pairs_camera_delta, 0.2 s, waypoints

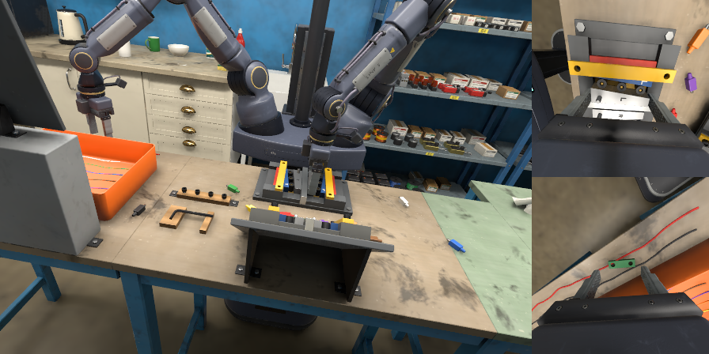R -510 -134 934, -10 85 53, 81 37 -45, 74. L 132 8 854, -11 85 52, -14 51 -85, 100. Base. Camera 487, 10 -85 -52

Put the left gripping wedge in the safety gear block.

R: position x=+0 y=+0 z=+0 | L: position x=+1 y=+3 z=+2 rotation rx=+0.0 ry=+0.0 rz=+0.0 grip=-10 | base forward=+0 left=+0 turn_left=+0.0
